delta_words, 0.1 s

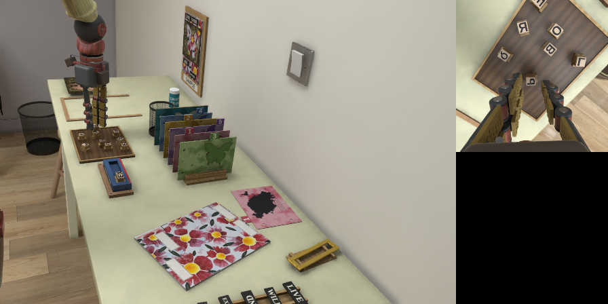R -346 533 1139, 0 100 0, -41 0 -91, 28. Camera 596, 5 46 89, 99 -11 0

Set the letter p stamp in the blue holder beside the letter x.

R right 2 down 9 tipaway 0
